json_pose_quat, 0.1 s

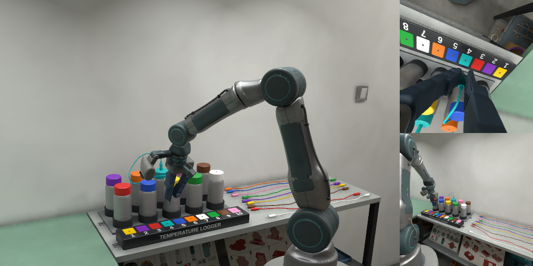R 523 139 153, 25 1 -97, 15 99 5, 11. Base. Camera -544 979 691, 72 -66 -22, -67 -74 3
{"arm": {"position": [0.523, 0.139, 0.153], "rotation": [0.125, 0.077, 0.989, 0.014], "gripper": 0.011}, "base": [0.000, 0.000, 0.000]}

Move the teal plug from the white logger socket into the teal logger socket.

{"arm": {"position": [0.528, 0.142, 0.108], "rotation": [0.185, 0.109, 0.977, -0.002], "gripper": 0.000}}
